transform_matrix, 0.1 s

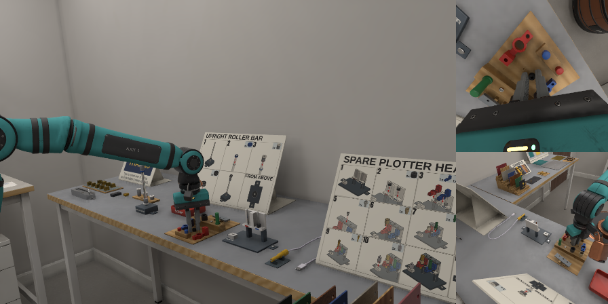R 742 43 18, 0 0 -100, -97 23 0, 15. Camera 286 -1141 491, 45 88 -18, 88 -46 -8
matrix: -0.231 -0.973 -0.002 0.742 -0.973 0.231 -0.003 0.043 0.003 0.001 -1.000 0.018; gripper: 0.015

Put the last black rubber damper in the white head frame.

matrix: -0.231 -0.973 -0.002 0.742 -0.973 0.231 -0.003 0.044 0.003 0.001 -1.000 0.018; gripper: 0.000
